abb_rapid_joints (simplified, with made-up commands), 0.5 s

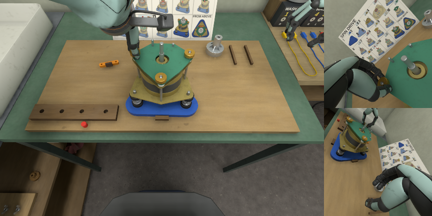R joints 113 102 -85 108 146 -72 -7, 495 -303 1024, 0 1 -100, 59 81 1, 29, tips 12 18 105, 20 60 105, 6 60 105. L joints 147 53 -114 119 105 -73 122, 503 67 984, 0 0 -100, -100 -10 0, 15, tips 21 -25 104, 20 -55 105, 4 -50 104. Torso joints 148. Base. Head 0 46. Camera 201 -1 1240, 49 0 -87, 0 -100 0
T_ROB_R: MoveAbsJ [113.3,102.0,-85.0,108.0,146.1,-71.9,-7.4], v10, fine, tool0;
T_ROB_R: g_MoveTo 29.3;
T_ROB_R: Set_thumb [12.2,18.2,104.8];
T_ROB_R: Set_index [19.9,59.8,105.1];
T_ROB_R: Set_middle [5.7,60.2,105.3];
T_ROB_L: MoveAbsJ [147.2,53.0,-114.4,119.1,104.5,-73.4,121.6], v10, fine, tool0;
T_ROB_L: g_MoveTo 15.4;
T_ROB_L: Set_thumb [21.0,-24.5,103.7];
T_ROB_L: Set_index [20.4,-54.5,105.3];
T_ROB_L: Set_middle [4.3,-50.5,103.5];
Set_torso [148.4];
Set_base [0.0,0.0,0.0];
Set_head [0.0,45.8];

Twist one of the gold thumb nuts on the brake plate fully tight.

T_ROB_R: MoveAbsJ [113.3,102.2,-85.0,108.1,146.2,-71.9,-7.4], v10, fine, tool0;
T_ROB_R: g_MoveTo 29.2;
T_ROB_R: Set_thumb [12.3,18.1,104.8];
T_ROB_R: Set_middle [4.9,59.9,105.2];
T_ROB_L: MoveAbsJ [132.4,67.0,-101.9,118.9,102.3,-53.8,62.5], v150, fine, tool0;
T_ROB_L: g_MoveTo 9.8;
T_ROB_L: Set_thumb [23.3,-25.0,103.1];
T_ROB_L: Set_index [20.8,-55.1,105.4];
T_ROB_L: Set_middle [4.5,-49.5,103.1];
